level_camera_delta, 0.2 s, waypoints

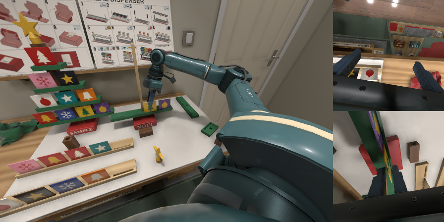R -84 292 480, -26 96 -9, 32 0 -95, 18. L -443 294 -79, -17 97 19, -96 -12 -25, 110. Base. Head -44 36. Camera 439, 0 59 81, 100 0 0

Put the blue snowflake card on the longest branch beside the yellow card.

R502468494500500500506 L500500500 B500500500
